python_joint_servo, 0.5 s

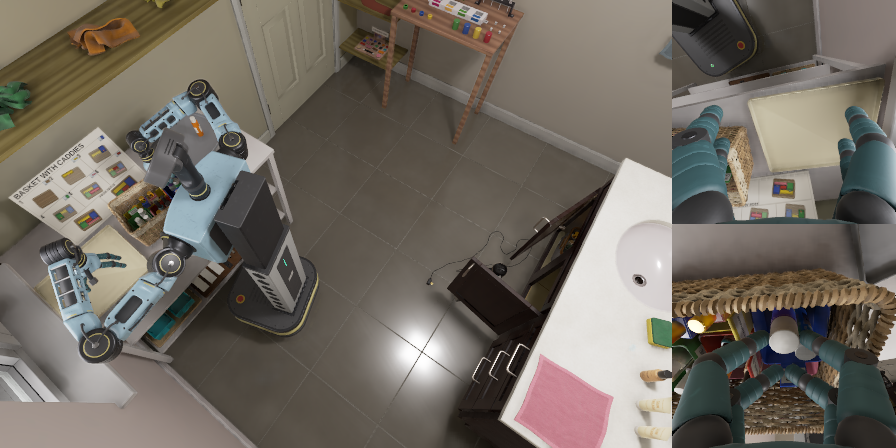R joints 99 45 -105 107 -76 79 -1, 423 -144 904, -15 10 -98, -52 -86 -1, 26, tips 18 -21 131, 19 22 131, -19 8 126, -19 -8 126. L joints 133 88 -114 131 -77 100 105, 346 315 1022, 4 -3 -100, 50 87 0, 112, tips 19 66 131, 19 -66 131, -19 -66 131, -19 66 131. Torso joints 663. Base. Camera -588 424 2210, 17 -41 -90, -94 -33 -3
right.servo_j([1.723, 0.792, -1.840, 1.862, -1.330, 1.379, -0.012])
right.gripper.move(0.026)
right.move_thumb(0.018, -0.021, 0.131)
right.move_index(0.019, 0.022, 0.131)
right.move_middle(-0.019, 0.008, 0.126)
right.move_ring(-0.019, -0.008, 0.126)
left.servo_j([2.320, 1.529, -1.990, 2.290, -1.340, 1.746, 1.832])
left.gripper.move(0.112)
left.move_thumb(0.019, 0.066, 0.131)
left.move_index(0.019, -0.066, 0.131)
left.move_middle(-0.019, -0.066, 0.131)
left.move_ring(-0.019, 0.066, 0.131)
torso.move(0.663)
base.move(0.000, 0.000, 0.000)

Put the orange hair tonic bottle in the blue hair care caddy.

right.gripper.move(0.033)
right.move_thumb(0.018, -0.024, 0.131)
right.move_index(0.019, 0.025, 0.131)
right.move_middle(-0.019, 0.024, 0.131)
right.move_ring(-0.019, -0.024, 0.131)
